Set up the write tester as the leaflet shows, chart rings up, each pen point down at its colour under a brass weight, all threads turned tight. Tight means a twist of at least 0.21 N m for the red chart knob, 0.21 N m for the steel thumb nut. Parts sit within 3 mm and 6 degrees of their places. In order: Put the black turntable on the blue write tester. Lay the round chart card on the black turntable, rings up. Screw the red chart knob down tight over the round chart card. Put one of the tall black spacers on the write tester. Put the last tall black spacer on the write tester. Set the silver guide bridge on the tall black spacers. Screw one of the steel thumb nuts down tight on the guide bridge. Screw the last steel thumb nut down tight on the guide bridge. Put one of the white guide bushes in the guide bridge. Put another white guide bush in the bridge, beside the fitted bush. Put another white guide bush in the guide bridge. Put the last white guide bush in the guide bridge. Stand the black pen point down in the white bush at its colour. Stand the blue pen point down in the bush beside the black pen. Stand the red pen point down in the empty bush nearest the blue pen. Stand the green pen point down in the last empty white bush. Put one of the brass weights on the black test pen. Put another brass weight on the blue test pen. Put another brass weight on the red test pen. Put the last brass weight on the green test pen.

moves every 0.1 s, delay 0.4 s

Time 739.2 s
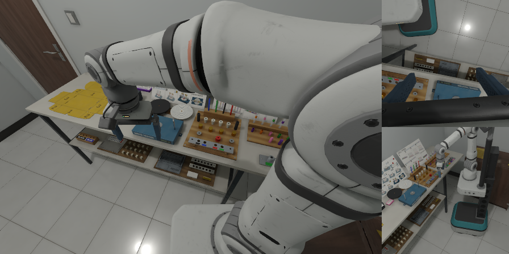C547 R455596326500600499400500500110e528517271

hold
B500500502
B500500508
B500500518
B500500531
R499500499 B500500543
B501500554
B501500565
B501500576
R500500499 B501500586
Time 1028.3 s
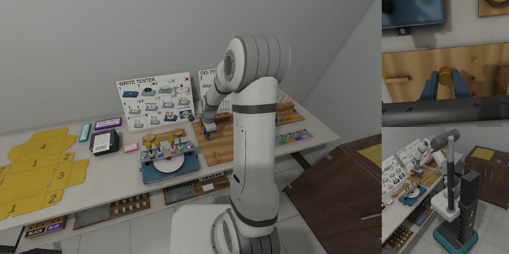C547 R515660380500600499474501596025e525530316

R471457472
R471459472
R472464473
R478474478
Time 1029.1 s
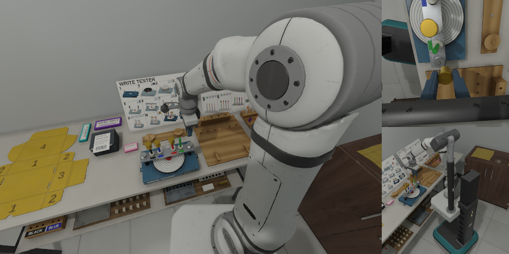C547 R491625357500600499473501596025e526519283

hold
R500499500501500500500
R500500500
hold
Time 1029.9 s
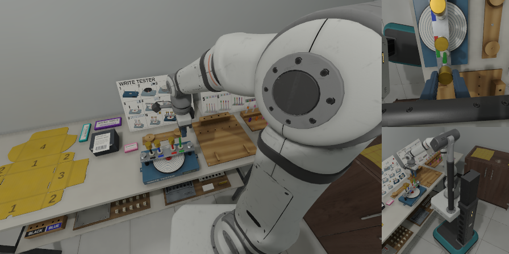C547 R488623354500600500473501596025e526519282

R494511499
R498511499
R500510499
R500509498
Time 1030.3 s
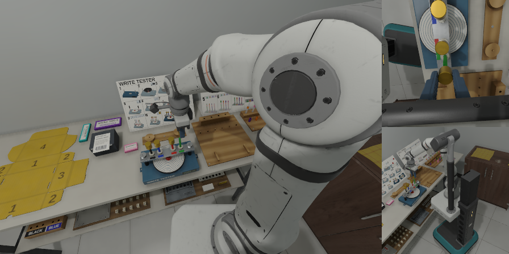C547 R485624353500600500473500596025e525519283

R500508499
hold
R500501500
hold
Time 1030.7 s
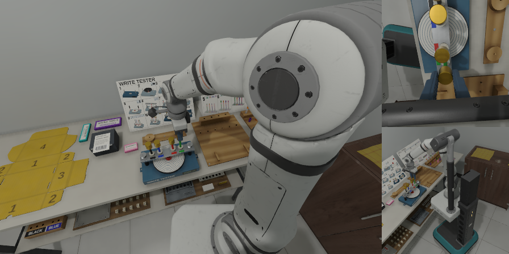C547 R484629353500600500474501596025e524519285

hold
R500500500499500500517
hold
hold
hold
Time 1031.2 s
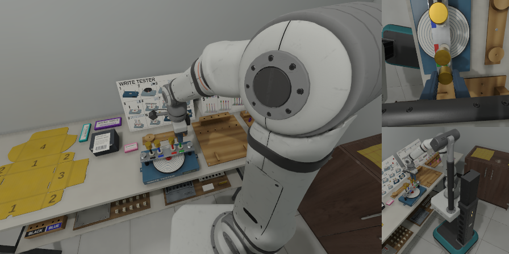C547 R484630352500600500473500596025e523519285

hold
hold
hold
hold
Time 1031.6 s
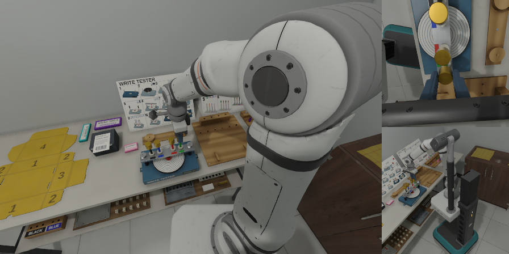C547 R484630352500600499473501596025e523520286

hold
hold
R500491499
R500482499
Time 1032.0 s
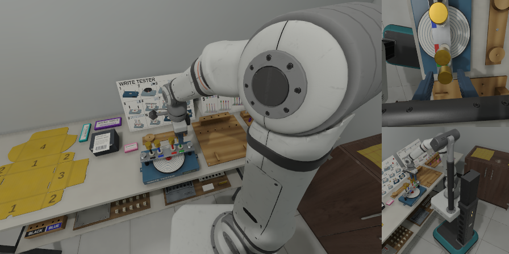C547 R484630352500600499473501596042e523519286

R498471498
R493464495500500500528
R483463487
R473466479
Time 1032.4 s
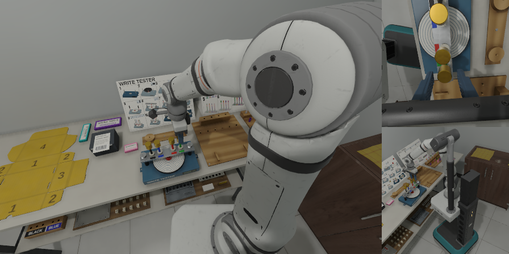C547 R484627352500600499473501596042e524519284

R466470475
R465474475500500500500
R473481479
R482487486
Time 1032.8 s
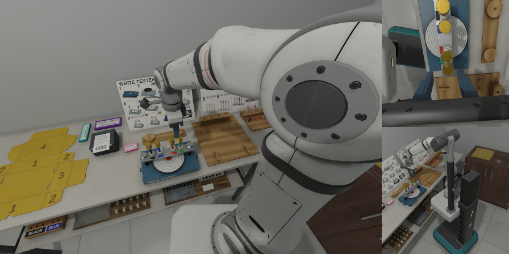C547 R477612347500600499473501596052e527518277

R491494493
hold
R500500500
hold
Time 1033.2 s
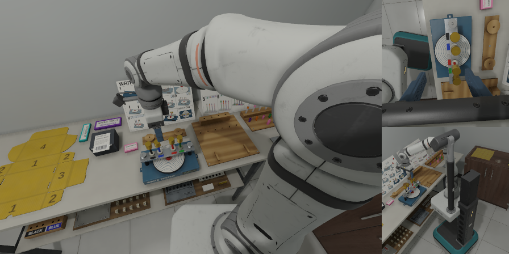C547 R466604339501600499473501596070e527518274

hold
hold
hold
hold
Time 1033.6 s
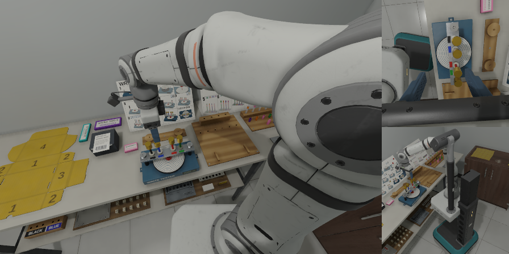C547 R465603338501600499473501596070e527518274

hold
hold
hold
hold
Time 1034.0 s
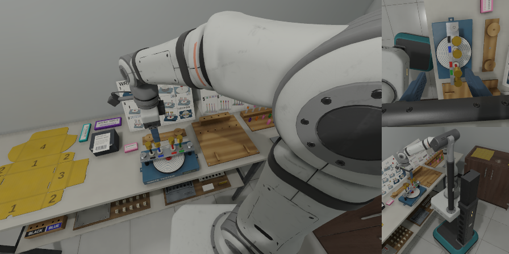C547 R465603338500600499473501596070e527518274

hold
hold
hold
hold
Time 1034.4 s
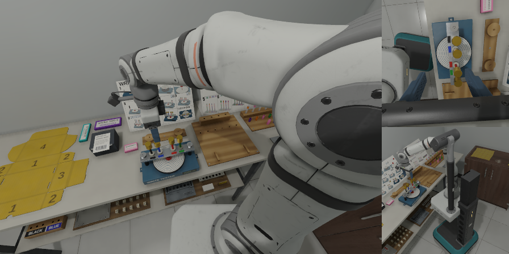C547 R465603338500600499473501596070e527518274

done
